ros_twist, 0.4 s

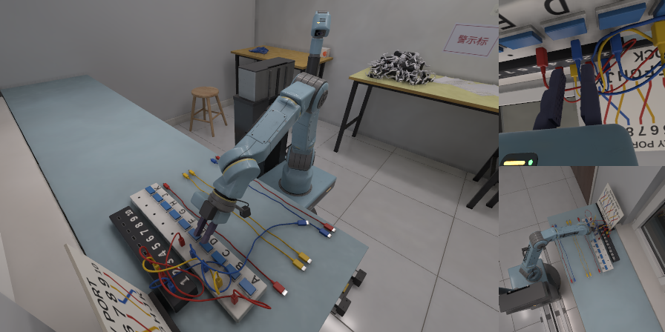R 170 -611 79, 0 -62 -78, 100 0 0, 19. Base. Camera 478 -782 555, -55 58 -60, 72 70 2

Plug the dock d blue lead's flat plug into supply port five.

twist: {linear: {x: -0.001, y: 0.083, z: 0.095}, angular: {x: 0.45, y: -0.18, z: -0.19}}
gripper: {position: 0.019}
cmd_vel: {linear: {x: 0.000, y: 0.000}, angular: {z: 0.000}}
